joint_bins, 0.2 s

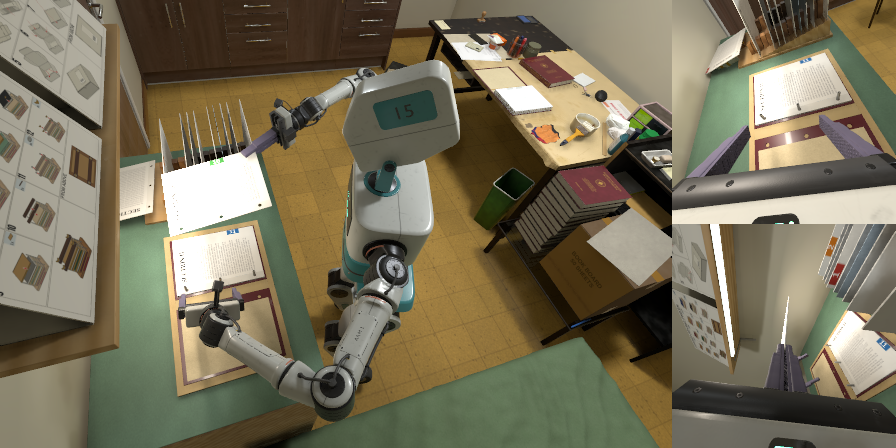R joints 122 82 -108 138 -106 19 120, 461 -124 352, 67 72 -19, -14 -13 -98, 2. L joints 105 69 -115 101 -53 44 -63, 521 235 122, 32 -63 -71, -94 -30 -16, 128. Torso joints 375. Base. Camera 252 689 1151, -7 -59 -80, -99 -4 12

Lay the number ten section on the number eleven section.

102 140 113 134 116 99 103 2 128 128 128 128 128 128 128 255 128 128 128 128
